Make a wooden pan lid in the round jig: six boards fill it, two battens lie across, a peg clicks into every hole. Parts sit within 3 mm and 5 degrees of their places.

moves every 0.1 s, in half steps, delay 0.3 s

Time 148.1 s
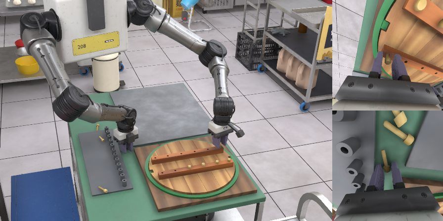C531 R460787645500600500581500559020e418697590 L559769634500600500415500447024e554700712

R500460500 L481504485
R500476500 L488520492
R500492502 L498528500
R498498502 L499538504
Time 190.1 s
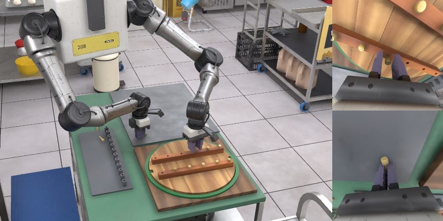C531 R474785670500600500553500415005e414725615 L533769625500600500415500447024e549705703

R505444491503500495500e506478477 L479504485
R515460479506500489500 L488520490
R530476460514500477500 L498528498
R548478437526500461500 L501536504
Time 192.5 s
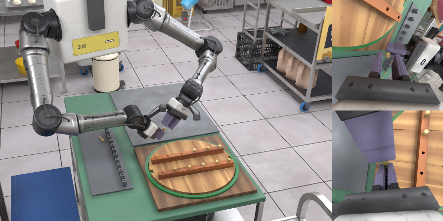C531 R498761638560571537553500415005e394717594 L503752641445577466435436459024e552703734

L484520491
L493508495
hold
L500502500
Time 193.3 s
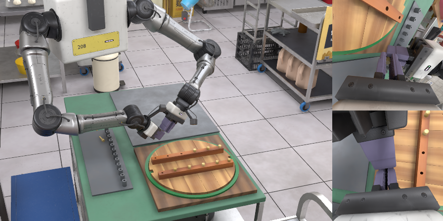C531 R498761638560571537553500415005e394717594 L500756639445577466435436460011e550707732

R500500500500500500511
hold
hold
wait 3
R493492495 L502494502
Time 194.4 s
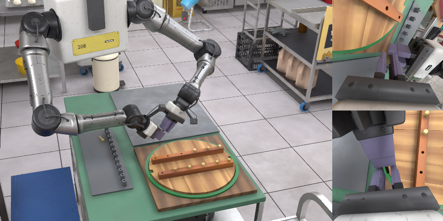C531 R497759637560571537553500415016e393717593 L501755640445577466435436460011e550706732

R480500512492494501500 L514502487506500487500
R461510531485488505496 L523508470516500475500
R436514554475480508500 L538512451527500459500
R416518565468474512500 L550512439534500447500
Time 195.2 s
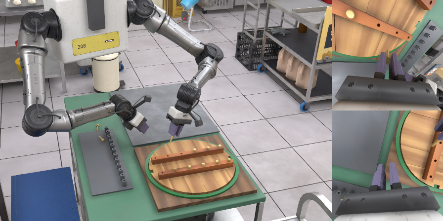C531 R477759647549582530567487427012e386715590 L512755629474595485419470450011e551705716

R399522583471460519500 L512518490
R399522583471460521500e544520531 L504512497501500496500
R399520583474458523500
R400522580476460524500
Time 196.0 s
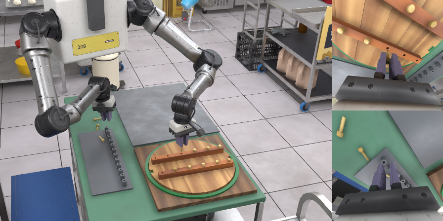C531 R434768682511599507598490483012e396723601 L519760621500600500415500447011e548705697

R484528513 L500500500
R496514503498498502500
hold
hold
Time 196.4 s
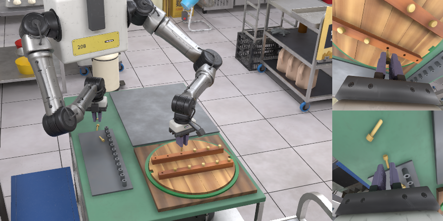C531 R423776691501600500600499500012e400729611 L519760621500600500415500447011e548705697

hold
R498518498 L500506500
R498534498 L500512500
R498534498 L500518500
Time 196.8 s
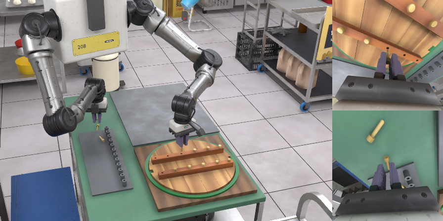C531 R423778691500600500600500500012e400730612 L519760621500600500415500447011e548705697

R500526500 L500520500
R498514500 L498522500
R494506501 L498526502
R486500500 L498524502
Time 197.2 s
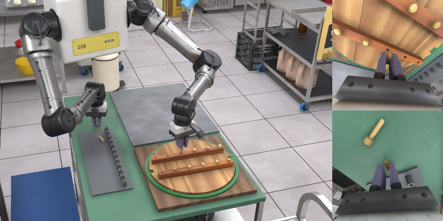C531 R422784690500600500600500500012e399731612 L519763621500600500415500447011e547705697

R480500499 L498518500
R476500500 L498514500
R476500500
R482500499
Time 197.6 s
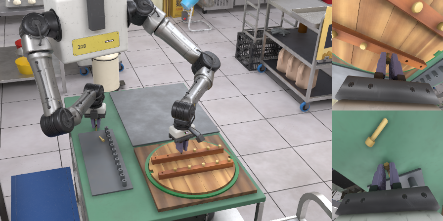C531 R420785691500600500600500500012e398731613 L519767621500600500415500447011e546707697

R492498499502498500500
R497496496504492501500
R502494489506486501500e495492485
R505494483508476501500e488486478
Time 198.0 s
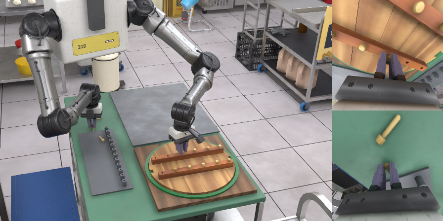C531 R416785690500600500600500500012e395732612 L519768621501600500415501447011e545708697

R507496483513468502500e499478470
R508500486511476502500
R505500491504488501500
hold
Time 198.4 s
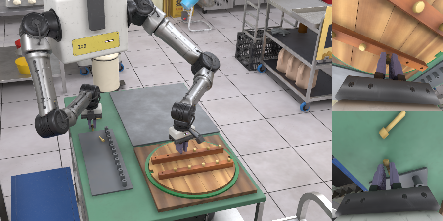C531 R417783688499600505599500514012e394730609 L519768621501600500415501447011e545708697

R498500500
hold
hold
L500504500500500502513
hold
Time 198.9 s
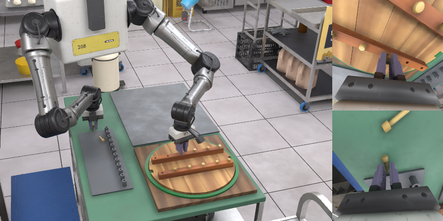C531 R418784686498600509597500523012e395727605 L519768621501600500415501447011e545708697

hold
hold
hold
L500498500
R500498500 L500496500
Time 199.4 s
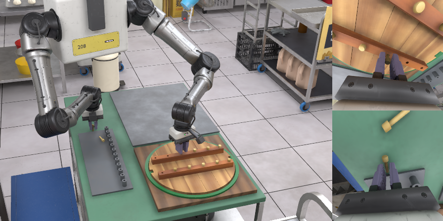C531 R418784686498600509597500523012e395727605 L519769621500600501415500447019e545708697

R500484500 L498486500
R500470500 L495476497
R500470500 L488480490
R500478500 L479494485
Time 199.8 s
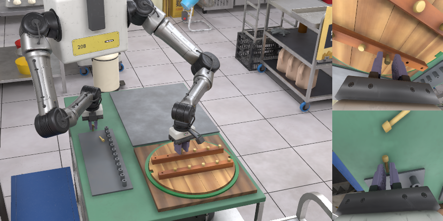C531 R418783686498600509597500523012e395727605 L519768621500600500415500447024e545708697

L484512489
L495524495
L500530502
L499538504
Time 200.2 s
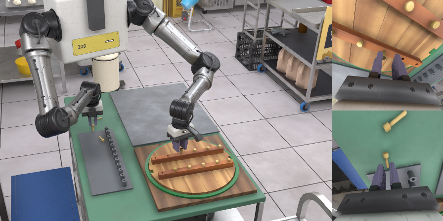C531 R418778687498600509597500523012e396726604 L516765619500600500415500447024e545707695

L498530502
L500512502
L500482502
L500452502
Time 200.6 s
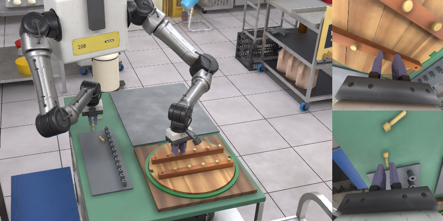C531 R418777687498600509597500523012e396726604 L516769618500600500415500447024e543709694

L502438500
L502448500e516476497
L498472500
hold
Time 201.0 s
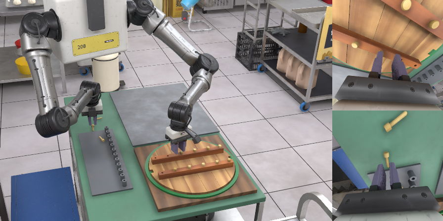C531 R418778687498600509597500523012e396726604 L515765619500600500415500447024e544708694

hold
L500500500
R500502500500498500507
R502512498491494497500
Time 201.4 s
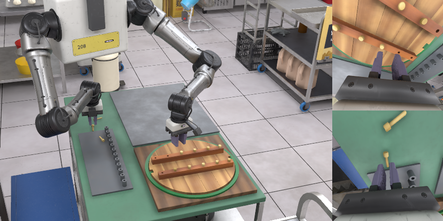C531 R418777687498600509597500523012e396726604 L516758619500600500415500447024e547705694

R501524496483492495500
R500530498487494496500
R500530500e486512511
R500526498e471516509
R498522500500500500480e473514509
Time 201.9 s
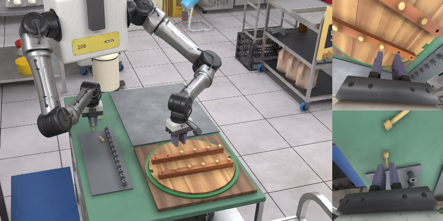C531 R418780686500600502597500526014e398727606 L516757619500600500415500447024e547705694

R500516500e485508507
hold
R500502498
R500500500
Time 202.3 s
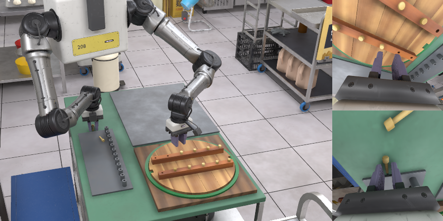C531 R418786686500600500596500527019e394729608 L515758619500600500415500447024e547705694

hold
hold
hold
hold
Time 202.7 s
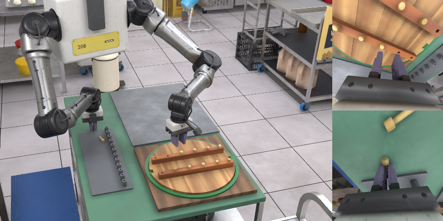C531 R418787686500600500596500527006e393730609 L516757619500600500415500447024e547705694

R500488500 L483498509497500505500
R500472500 L463496521492500512500
R500450500 L432494538486500523500
R500436500 L405492551481500532500
R504444497502504498500 L391490560478500536500
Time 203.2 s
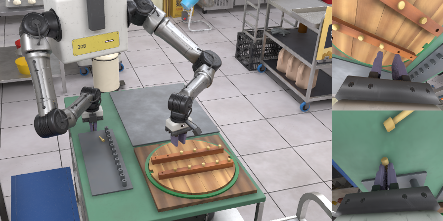C531 R418786686500600500596500527005e393730608 L514757619498600499415498447024e547705695

R510462490503512495500 L385488563476500539500
R529476469510528488500 L383486563474500539500
R552482446517544479500 L385486563476500539500e484528570
R571482427528562473500 L398486554478500536500
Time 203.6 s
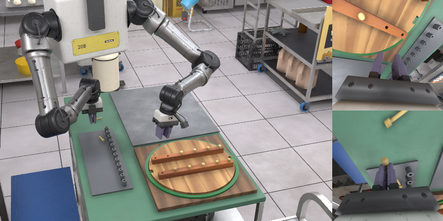C531 R418774686501600501597499526005e395728607 L496755629478597486418474449024e546710707

R585478414538572471500 L418488545483502529500
R589476407546576472500 L446494530489502518500
R589476405552574473500e406468472 L476496512493500509500
R589474405557572476500e426472480 L492498503
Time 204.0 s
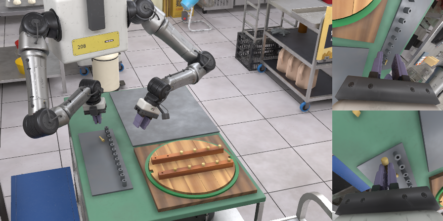C531 R428769675516598511599485494005e383723598 L472752642453583470430444456024e543717722

R586474410558566482500
R569478427551550487500
R552484446539536489500
R529492471523520494500
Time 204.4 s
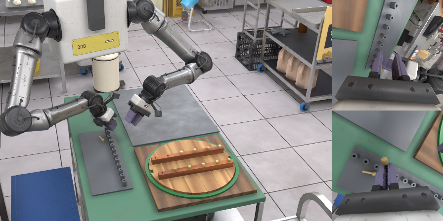C531 R448764655545585529575482437005e364716591 L465751646446576465435436460024e540719726

R510498490510508498500
hold
R500500500
hold
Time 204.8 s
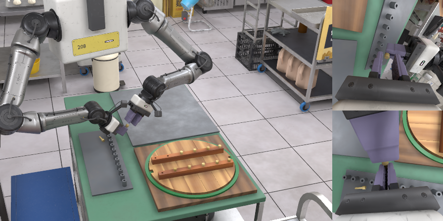C531 R459760643560571537554499416005e359714590 L464751646445576466435436460024e540719726

hold
L491514495
L482526491500500500476
L482522491
hold
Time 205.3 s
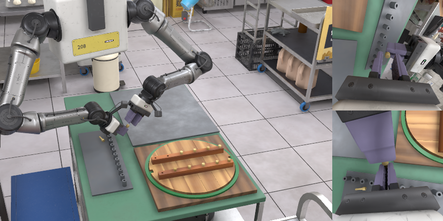C531 R459760643560571537553500415005e359714590 L464752646446577466435436460024e540719726

hold
L500500500
hold
hold
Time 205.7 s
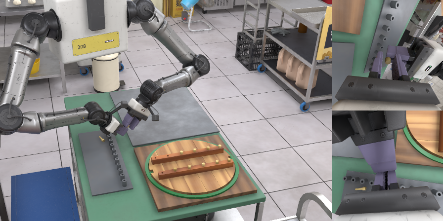C531 R459760643560571537553500415005e359714590 L462755645446577466435436460023e538722725

hold
hold
R500500500502500500514
hold
hold
